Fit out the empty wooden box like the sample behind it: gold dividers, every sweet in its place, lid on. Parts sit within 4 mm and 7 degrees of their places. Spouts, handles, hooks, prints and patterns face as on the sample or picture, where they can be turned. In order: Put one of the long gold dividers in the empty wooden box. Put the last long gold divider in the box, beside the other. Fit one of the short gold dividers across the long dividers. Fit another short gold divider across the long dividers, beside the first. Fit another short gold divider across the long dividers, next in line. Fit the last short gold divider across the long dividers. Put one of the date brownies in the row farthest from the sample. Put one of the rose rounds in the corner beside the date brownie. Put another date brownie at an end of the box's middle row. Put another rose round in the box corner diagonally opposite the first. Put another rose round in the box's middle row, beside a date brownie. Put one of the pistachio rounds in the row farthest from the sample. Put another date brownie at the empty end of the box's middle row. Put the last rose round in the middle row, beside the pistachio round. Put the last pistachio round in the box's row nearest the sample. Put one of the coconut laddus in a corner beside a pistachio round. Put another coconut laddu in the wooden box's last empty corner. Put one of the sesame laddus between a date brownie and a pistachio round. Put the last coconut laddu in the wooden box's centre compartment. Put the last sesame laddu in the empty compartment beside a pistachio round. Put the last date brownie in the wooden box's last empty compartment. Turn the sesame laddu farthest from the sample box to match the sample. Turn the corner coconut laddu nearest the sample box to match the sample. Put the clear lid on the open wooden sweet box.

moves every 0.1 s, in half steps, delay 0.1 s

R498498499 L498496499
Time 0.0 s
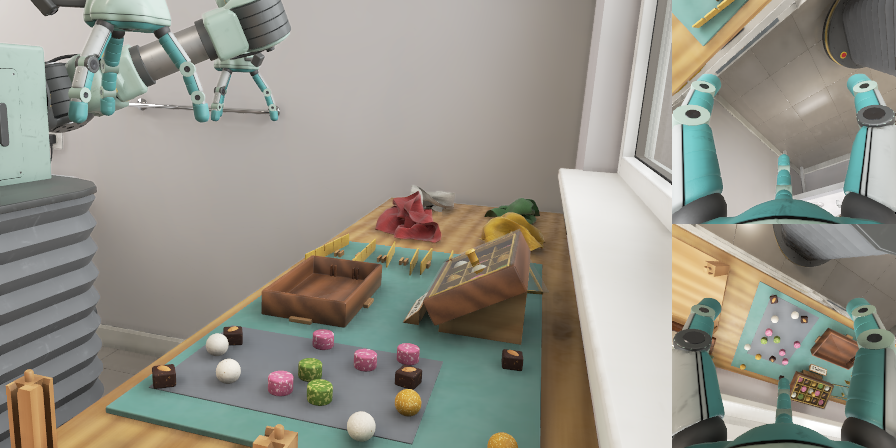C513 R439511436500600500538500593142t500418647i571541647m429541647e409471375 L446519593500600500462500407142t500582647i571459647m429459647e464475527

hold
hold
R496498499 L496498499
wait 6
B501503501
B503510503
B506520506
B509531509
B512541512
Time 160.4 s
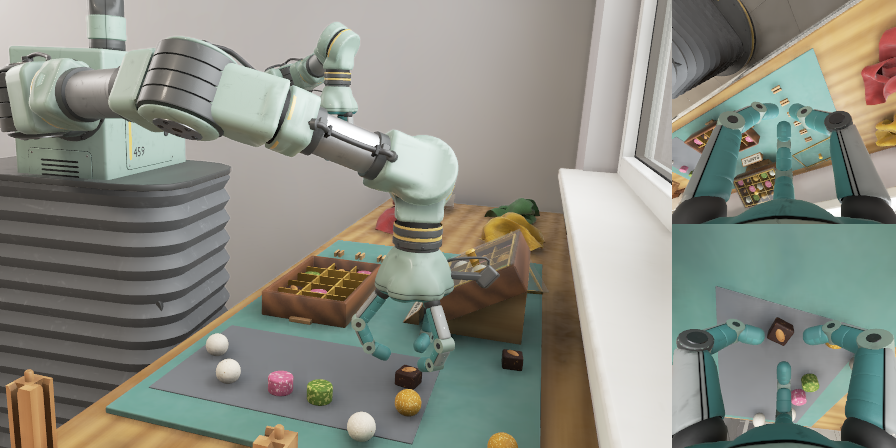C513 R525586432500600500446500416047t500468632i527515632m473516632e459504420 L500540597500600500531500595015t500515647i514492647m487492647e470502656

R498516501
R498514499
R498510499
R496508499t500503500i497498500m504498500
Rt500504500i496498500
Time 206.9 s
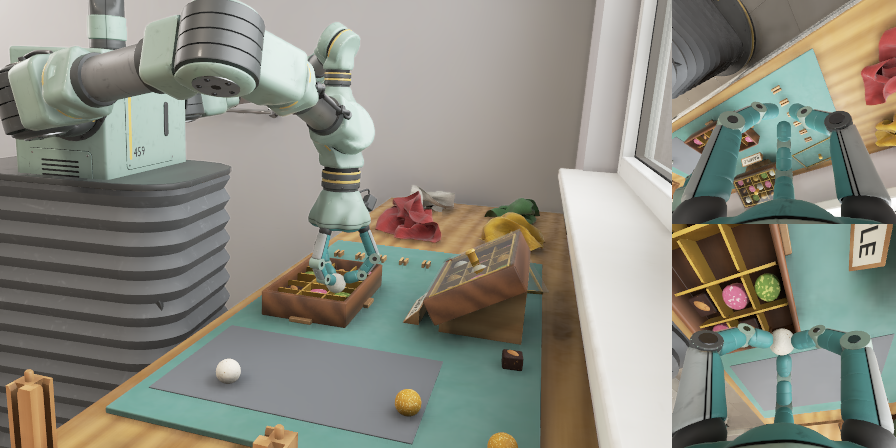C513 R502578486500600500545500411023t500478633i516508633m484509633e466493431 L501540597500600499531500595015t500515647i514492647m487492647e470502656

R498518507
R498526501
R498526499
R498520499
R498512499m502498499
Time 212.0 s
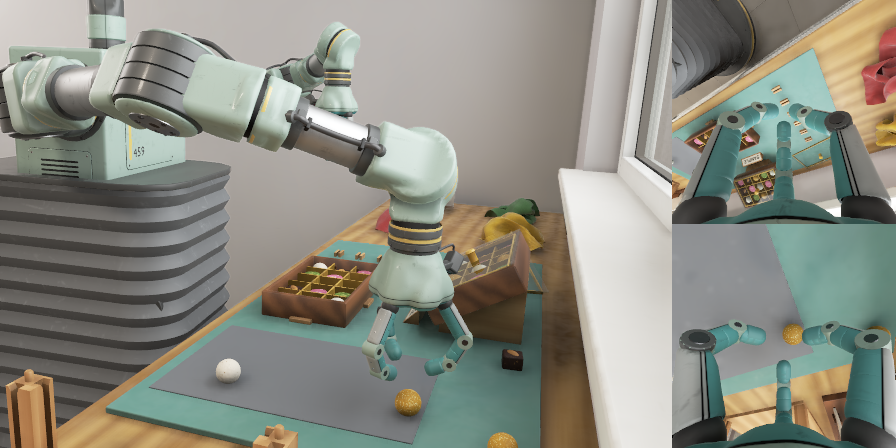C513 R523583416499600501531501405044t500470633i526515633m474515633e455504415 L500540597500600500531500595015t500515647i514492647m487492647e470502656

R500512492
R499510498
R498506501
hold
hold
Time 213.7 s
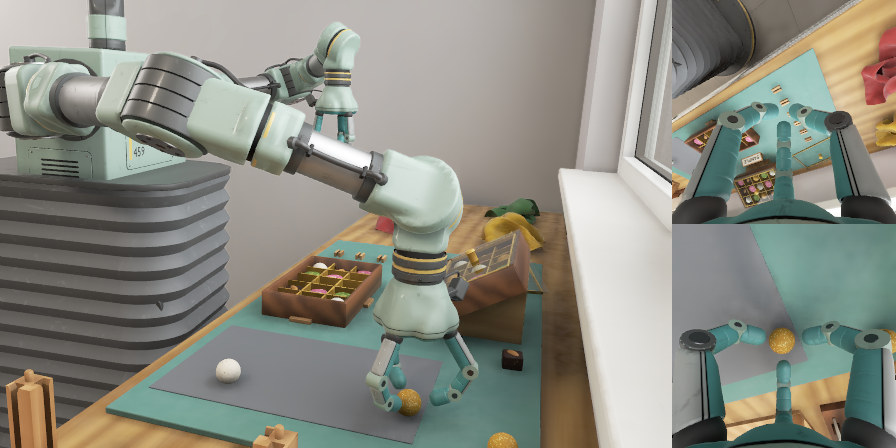C513 R524590414500600500531500405044t500470633i526515633m474515633e456508416 L500540597500600500531500595015t500515647i514492647m487492647e470502656

hold
Rt500502500i496497500m504498500
Rt500503500m505498500
Rt500504500i495497500m505498500
Rt500506500i495497500m505497500
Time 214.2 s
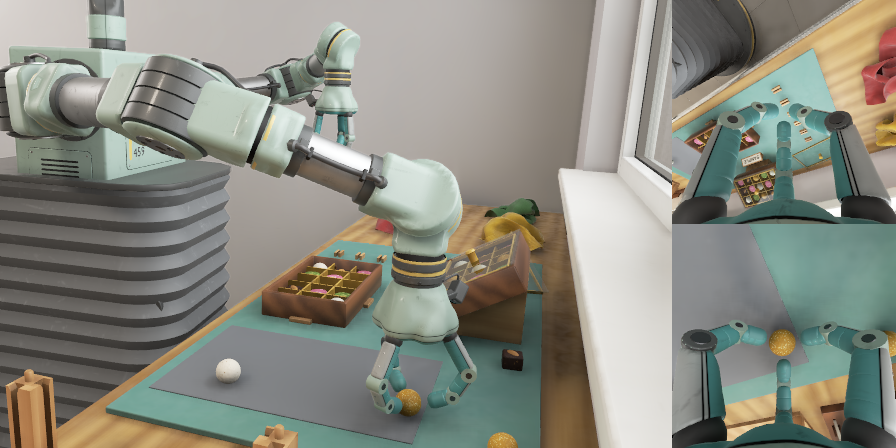C513 R524591414500600500531500405038t500472633i523513633m477513633e456509416 L500540597500600500531500595015t500515647i514492647m487492647e470502656

Ri495497500m505497500
Rt500504500i495497500m505497500
Rt500503500i495497500m505497500
Rt500503500i495497500m505497500
Rt500499499i499500499m501499499
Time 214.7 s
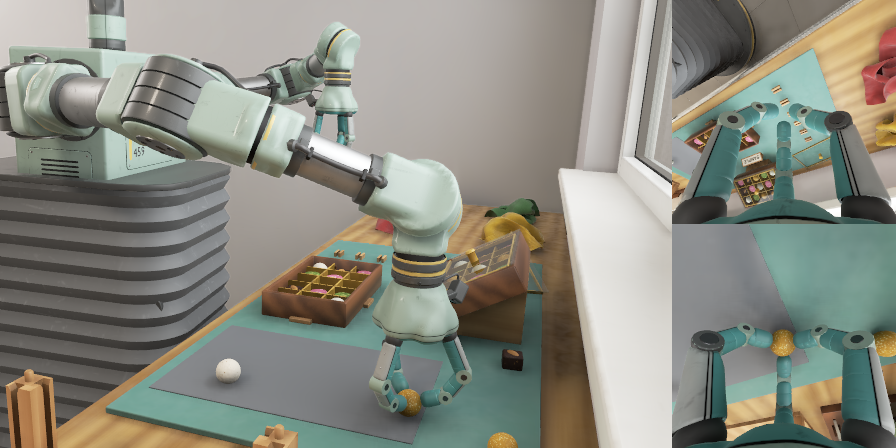C513 R524591414500600500531500405024t500478633i516509633m484510633e456509416 L500540597500600500531500595015t500515647i514492647m487492647e470502656

Rt500501498i497498497m503498497
R496496501t500502498i496498496m505498496
R495486510t500504498i495497497m505498497
R490472522500502500500t500503499i496498498m503498499
R482446545i497498499
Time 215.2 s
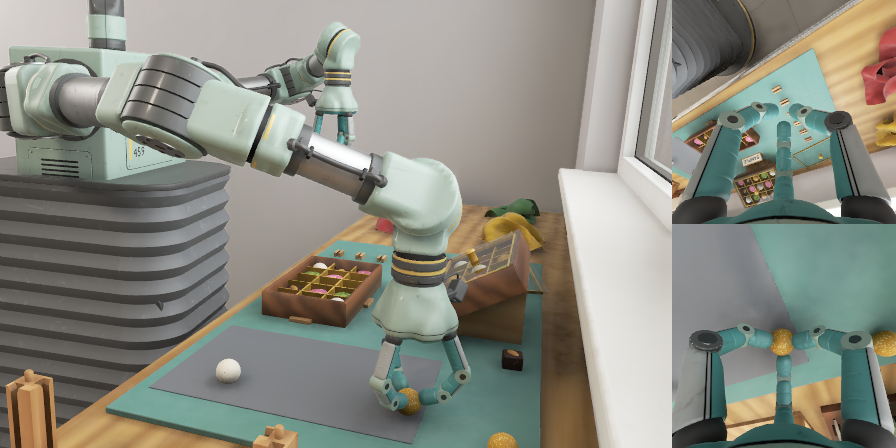C513 R524590415500600500531500405023t500478632i516509632m485509632e456508416 L501540597500600500531500595015t500515647i514492647m487492647e470502656

R474428568500502500500
R466428591500502500500
R459444608500504500500
R458468619e501460510
R457484623502504501500
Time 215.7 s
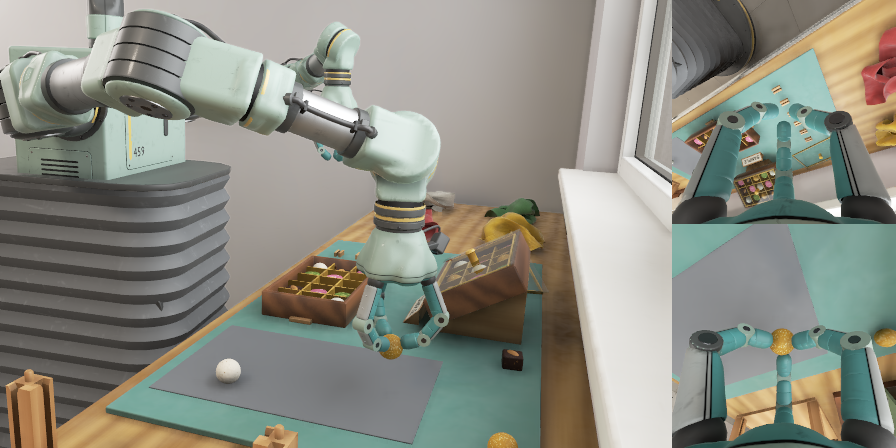C513 R517577432500600500529500404023t500478632i516509633m485509633e452495414 L500540597501600500531500595015t500515647i514492647m487492647e470502656

R457494623502504501500
R457498621
R455498622500504500500
R455498622500504500500
R455498622500504500500
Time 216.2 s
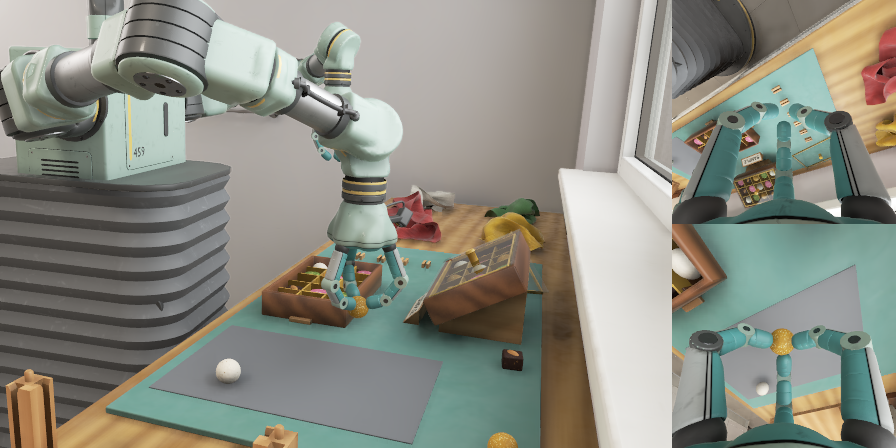C513 R508576459500600500526500403023t500478632i516509633m485509633e456492419 L501540597500600500531500595015t500515647i514492647m487492647e470502656

R457498623502504499500
R457498623502504499500
R457498623502504499500
R455498622501504502500
R454498620501504502500
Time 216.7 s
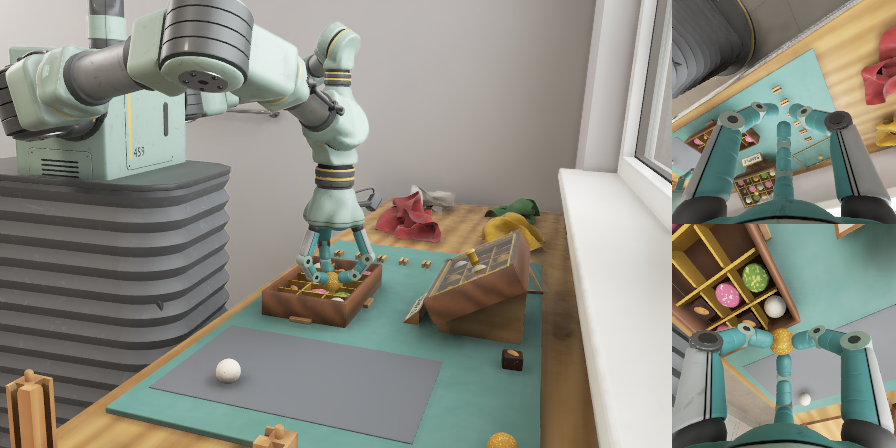C513 R498576486500600500523500403023t500478632i516509633m485509633e465491431 L501540597500600500531500595015t500515647i514492647m487492647e470502656

R457498615500504500500
R461496607
R466498591502502499500
R472500573
R481510547502502501500
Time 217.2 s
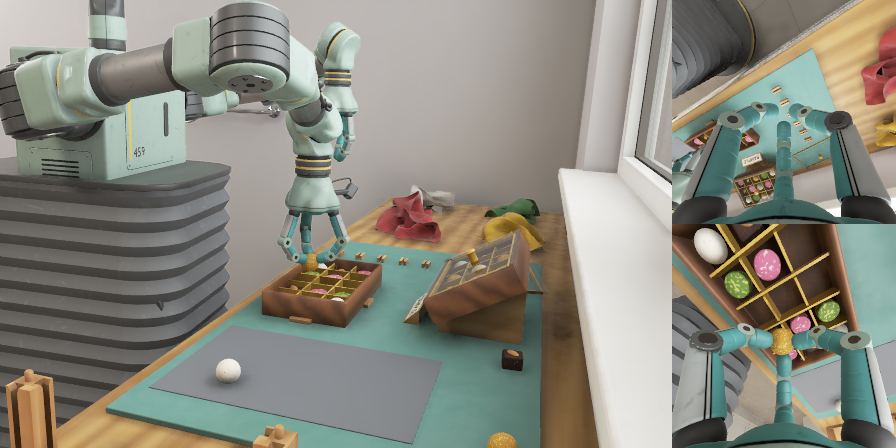C513 R490576508500600500521500402023t500478632i516509633m485509633e472492445 L501540597500600499531500595015t500515647i514492647m487492647e470502656

R487518527
R495528510
R496532501
R498530499
R498524499499500498500
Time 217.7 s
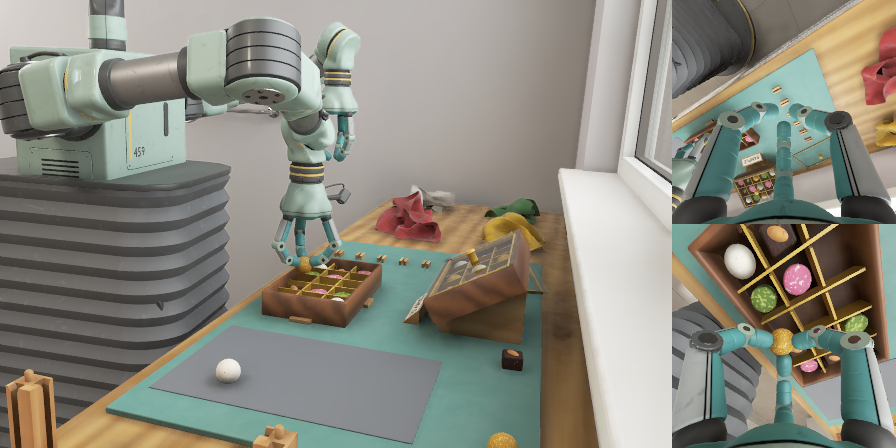C513 R488581515499600500520501402023t500478632i516509633m485509633e475496450 L501540597500600500531500595015t500515647i514492647m487492647e470502656

R498516499
R498510499
hold
hold
Ri497497498m502498499
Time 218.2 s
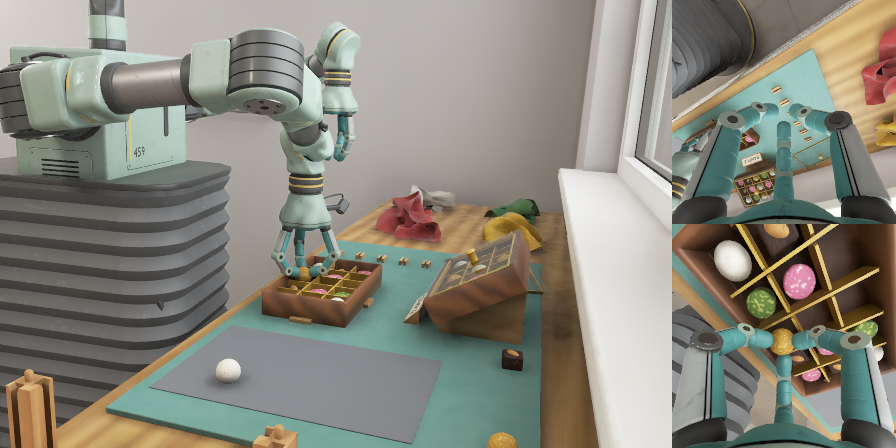C513 R488585515500600500520500402023t500478632i516509633m485509633e476498451 L500540597500600499531500595015t500515647i514492647m487492647e470502656

hold
hold
R498498499
hold
R498500499
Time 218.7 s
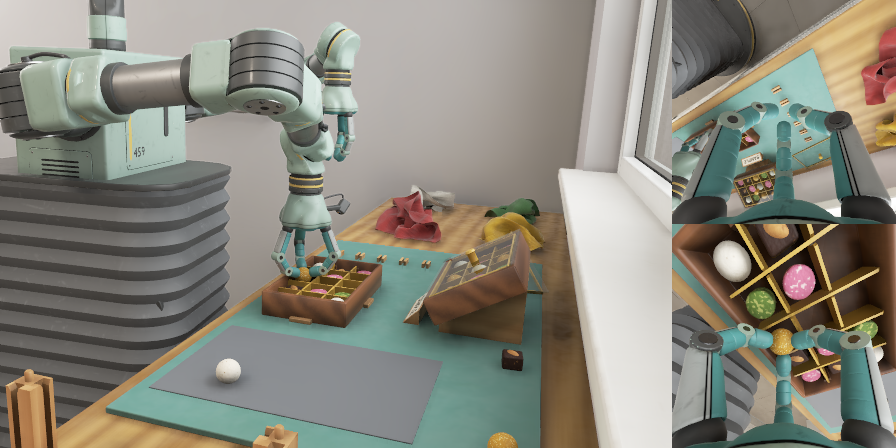C513 R488585515500600500520500402023t500478632i516508633m484509633e476498451 L500540597500600500531500595015t500515647i514492647m487492647e470502656

Rt500502499i498498499m502498499
Rt500501500i499499500m501499500
Rt500499500i501500500m499500500
Rt500497500i502502500m498501500
Rt500496500i503502500m497502500
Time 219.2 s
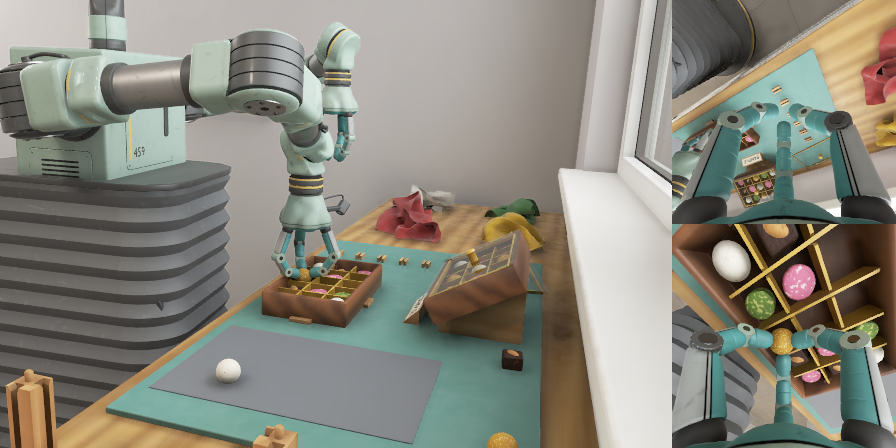C513 R488585515500600500520500402024t500477632i516508633m484509633e476499451 L501540597500600500531500595015t500515647i514492647m487492647e470502656

Rt500496500i506504500m494504500
Rt500499500m495504499
hold
hold
hold
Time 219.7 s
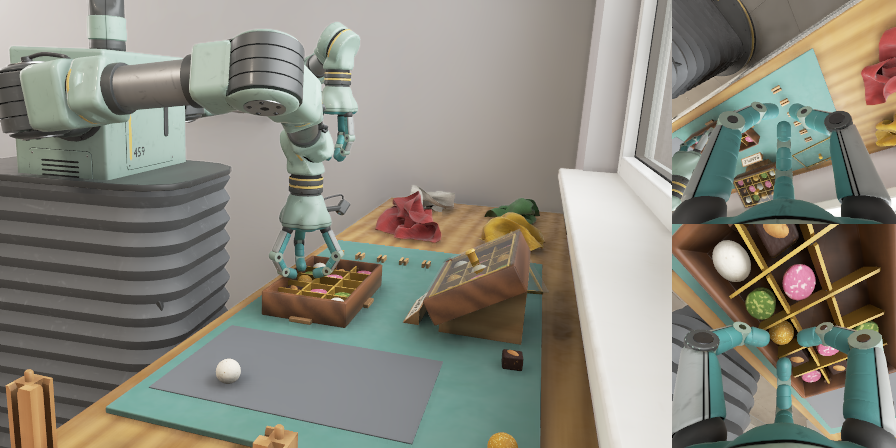C513 R488585515500600500520500402035t500474633i522512633m478513632e476499451 L501540597500600500531500595015t500515647i514492647m487492647e470502656

R497496497t500497500i503502499m497502500
R494486487t500496500i504503499m496502500
R490476474t500496500
R485474448500502500500i502502500
R477480423
R471488396
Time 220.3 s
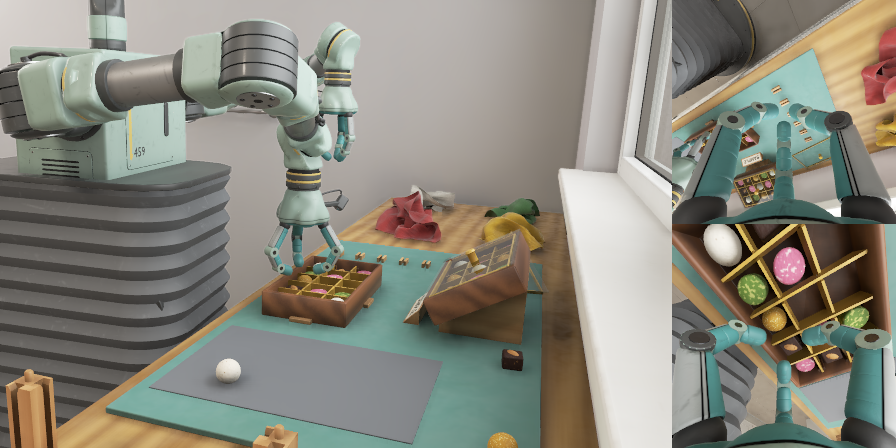C513 R486582507500600500520500402044t500470632i526515632m474515633e473495443 L501540597500600499531500595015t500515647i514492647m487492647e470502656

R469494380500502500500
R466496370500504500500
R465498367
R465498367500504500500
R465498368
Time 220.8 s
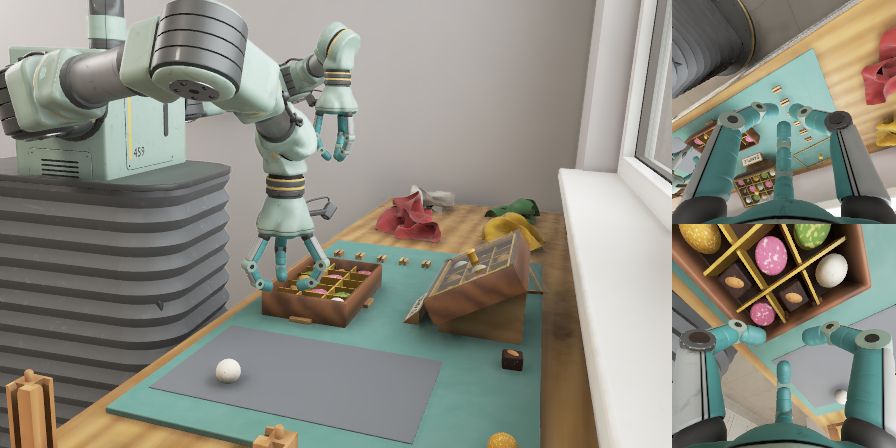C513 R480581480500600501517501402044t500470632i526515632m474515633e457493419 L500540597500600499531500595015t500515647i514492647m487492647e470502656

R463498369498504501500e401490412
R465498367
R463498367
R465498368500502500500e385520428
R468498376500504500500e387536435
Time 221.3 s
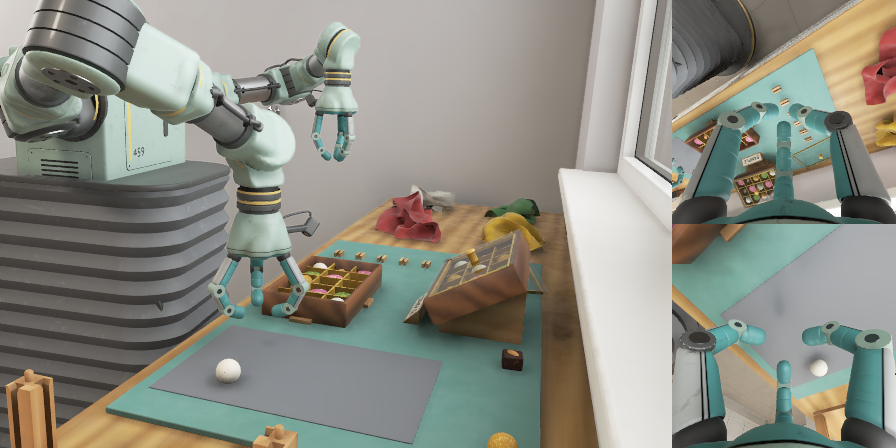C513 R473581451500600500516500401044t500470632i526515632m474515633e433493400 L500540597500600499531500595015t500515647i514492647m487492647e470502656

R469498386e397538449
R475500407e418530464
R481500428
R488508458
R491518478
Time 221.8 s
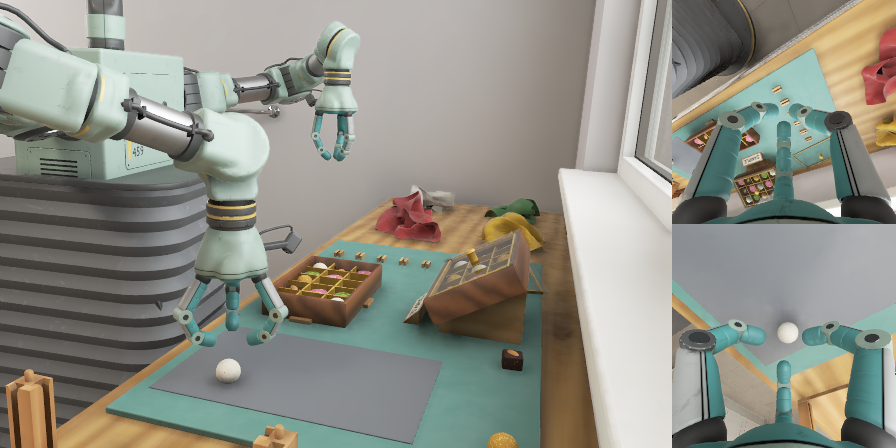C513 R469582431500600501514501401044t500470632i526515632m474515633e415499391 L500540596501600500531500595015t500515647i514492647m487492647e470502656

R496520493
R499516498
R500508500
hold
hold
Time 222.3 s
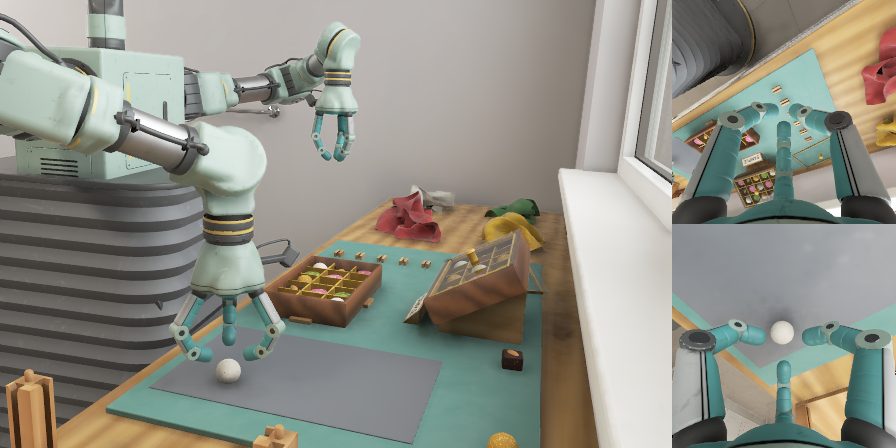C513 R469585430500600500514500401044t500470632i526515632m474515633e415501391 L500540596501600500531500595015t500515647i514492647m487492647e470502656

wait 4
R499498502
hold
hold
hold
R498502501500502500500
R498506501
R498512499
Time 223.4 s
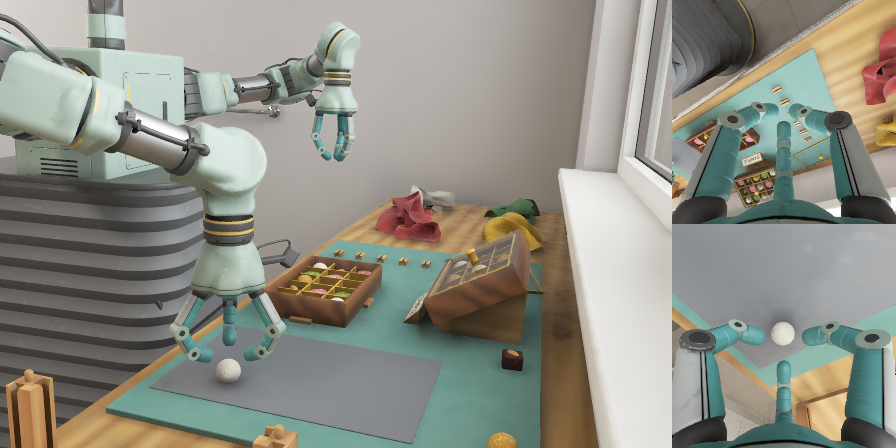C513 R469585430500600500514500401044t500470632i526515632m474515633e415501391 L500540596501600500531500595015t500515647i514492647m487492647e470502656

R499514498
R498516499
R498514501
R498512501e507516502
R498508501e504518501
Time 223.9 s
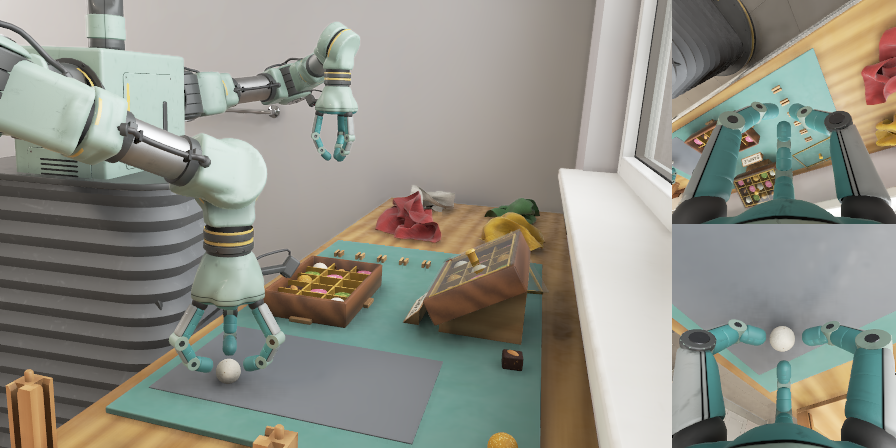C513 R469589430500600500513500401044t500470632i526515632m474515633e416503391 L500540596501600500531500595015t500515647i514492647m487492647e470502656

R498504501e502514499
Re502506499
hold
Rt500502500i497498500m504498500
Ri496498500
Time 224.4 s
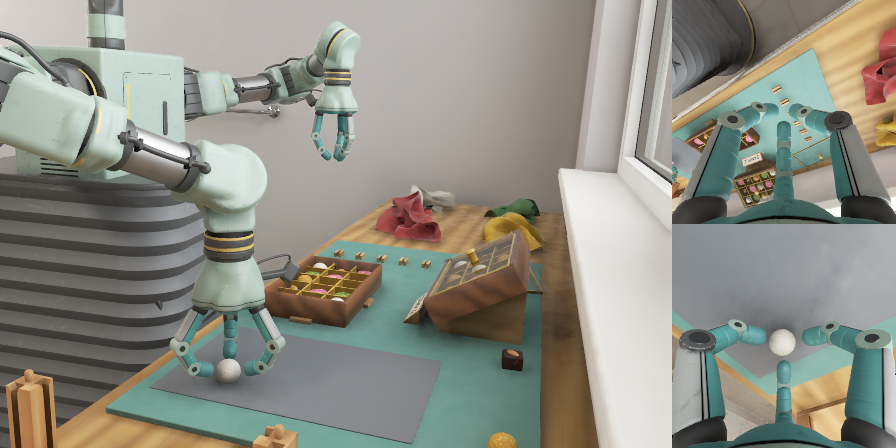C513 R469590430500600500513500401044t500470632i526515632m474515633e416505391 L500540596501600500531500595015t500515647i514492647m487492647e470502656

Rt500505500i496497500m504498500
Rt500505500i496498500m504498500
Rt500505500i496498500m504498500
R498498501i496498500m504497500
Rt500503500i496497500m504497500
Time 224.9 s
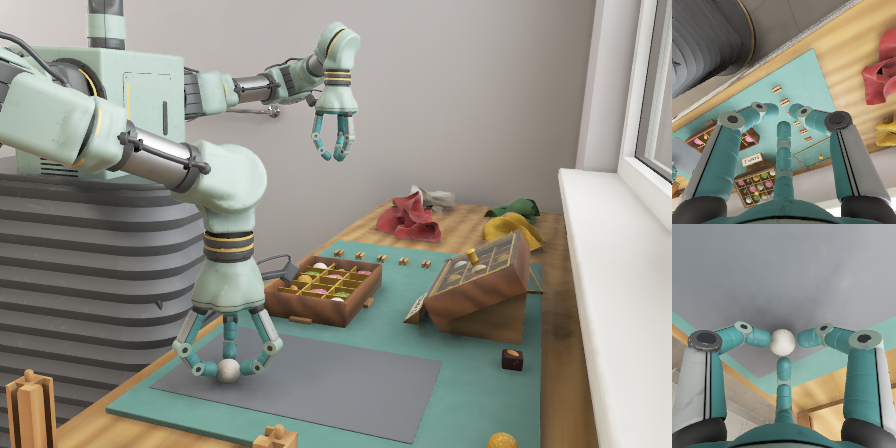C513 R469590430500600500513500401031t500476633i520512632m480512633e416505391 L500540596500600500531500595015t500515647i514492647m487492647e470502656

Rt500503500i496497500m504497500
Rt500503500i496497500m504498500
Rt500504500i496498500m505498500
Rt500499500i498499500m500500499
Rt500501498i497499498m503498497
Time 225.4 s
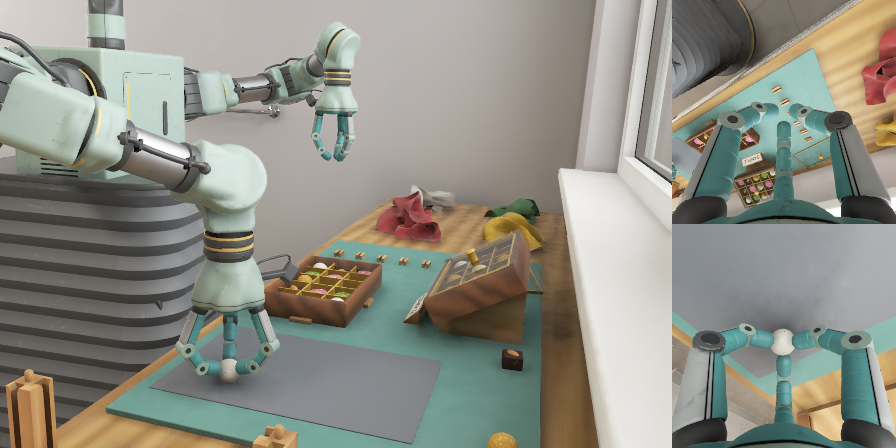C513 R469590430500600500513500401023t500479633i516509633m484510634e416505391 L500540597501600500531500595015t500515647i514492647m487492647e470502656

R498498501t500502497i496498496m505497496
R503488510t500503498i496498497
R507472523m505498498
R516448547
R525430570500498500500
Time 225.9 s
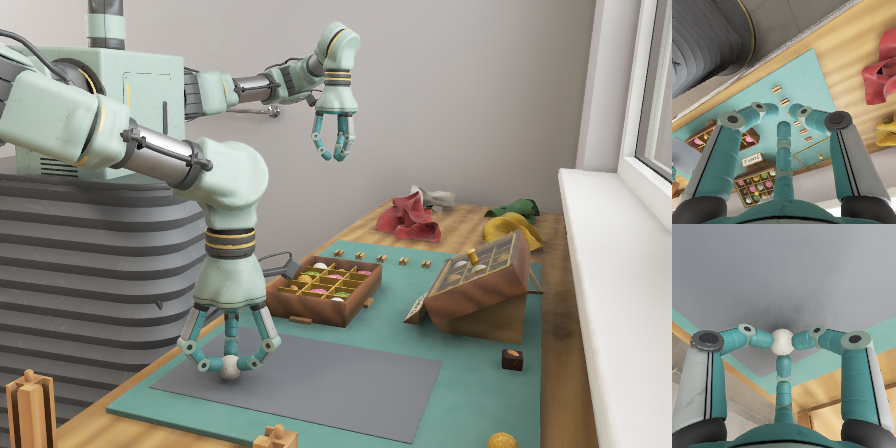C513 R470588432500600500513500401023t500479632i516509632m484509633e418503392 L500540596500600500531500595015t500515647i514492647m487492647e470502656

R536434594
R541452611
R544474620501498502500
R545488624500496500500
R545496624500496500500
